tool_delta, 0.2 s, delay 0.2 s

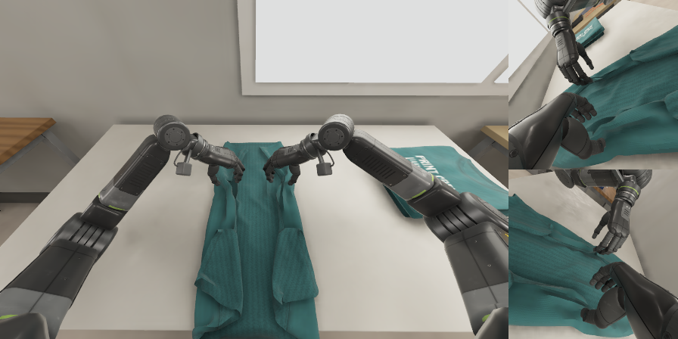R 85 442 349, 0 100 0, -97 0 26, 46, tips 15 16 125, 21 77 125, 4 77 125, -12 77 122, -27 79 109. L -85 442 347, 0 100 -1, -96 0 -26, 45, tips 15 -17 124, 21 -77 125, 4 -77 125, -12 -78 122, -27 -79 109. Base. Head 0 42. Camera 1309, 0 75 67, 100 0 0

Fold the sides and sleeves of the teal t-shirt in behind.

R457483468500500523500t500500500i500500500m500500500r500500500l500500501 L456517467500500477500t500500500i500500500m500500500r500500500l500500500 B500500500
